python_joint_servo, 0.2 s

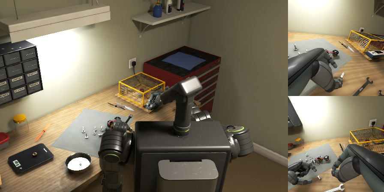R joints 66 4 38 59 -71 -4, 823 60 1024, -35 60 -72, 87 50 0, 0, tips 17 44 147, 22 58 149, 8 52 81, -12 49 72, -25 48 65. L joints 19 3 106 -1 -68 65, 732 204 915, 48 -52 -71, -74 -68 0, 25, tips 18 -26 148, 18 -86 149, 8 -51 88, -12 -48 79, -26 -46 71. Torso joints 778. Camera -845 220 2075, 86 -7 -50, -5 -100 4
right.servo_j([1.144, 0.072, 0.665, 1.031, -1.243, -0.074])
right.gripper.move(0.000)
right.move_thumb(0.017, 0.044, 0.147)
right.move_index(0.022, 0.058, 0.149)
right.move_middle(0.008, 0.052, 0.081)
right.move_ring(-0.012, 0.049, 0.072)
right.move_little(-0.025, 0.048, 0.065)
left.servo_j([0.336, 0.060, 1.844, -0.019, -1.194, 1.132])
left.gripper.move(0.025)
left.move_thumb(0.018, -0.026, 0.148)
left.move_index(0.018, -0.086, 0.149)
left.move_middle(0.008, -0.051, 0.088)
left.move_ring(-0.012, -0.048, 0.079)
left.move_little(-0.026, -0.046, 0.071)
torso.move(0.778)

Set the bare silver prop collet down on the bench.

right.servo_j([1.145, 0.072, 0.663, 1.032, -1.243, -0.075])
right.move_thumb(0.017, 0.048, 0.145)
right.move_index(0.021, 0.062, 0.149)
right.move_middle(0.008, 0.052, 0.082)
right.move_ring(-0.012, 0.049, 0.073)
right.move_little(-0.025, 0.047, 0.065)
left.servo_j([0.343, 0.036, 1.786, -0.042, -1.142, 1.130])
left.gripper.move(0.015)
left.move_thumb(0.018, -0.034, 0.148)
left.move_index(0.018, -0.077, 0.149)
left.move_ring(-0.012, -0.048, 0.078)
left.move_little(-0.025, -0.046, 0.070)
